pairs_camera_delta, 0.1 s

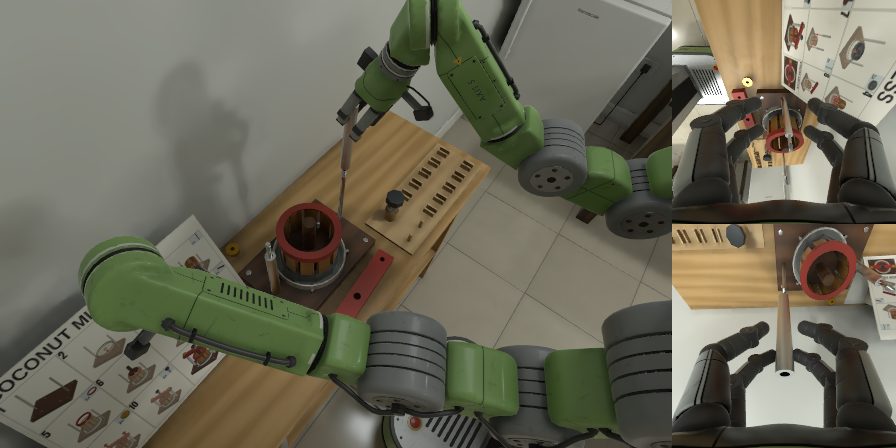R 41 -188 747, -32 31 89, -62 65 -45, 31, tips 18 -23 147, 18 23 147, -18 16 145, -18 -15 145. L -201 133 656, 3 29 96, -79 -58 20, 50, tips 19 33 147, 18 -33 146, -18 -32 147, -18 33 146. Base. Camera 928, 5 -54 -84

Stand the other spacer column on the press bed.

R: position x=+1 y=+0 z=+0 thumb thumb_x=+0 thumb_y=+1 thumb_z=+0 index index_x=+0 index_y=-1 index_z=+1 middle middle_x=+0 middle_y=-16 middle_z=-7 ring ring_x=+0 ring_y=+16 ring_z=-7 | L: position x=+0 y=+0 z=+0 grip=-1 thumb thumb_x=+0 thumb_y=+0 thumb_z=+0 index index_x=+0 index_y=+0 index_z=+0 middle middle_x=+0 middle_y=+0 middle_z=+0 ring ring_x=+0 ring_y=+0 ring_z=+0 | base forward=+0 left=+0 turn_left=+0.0
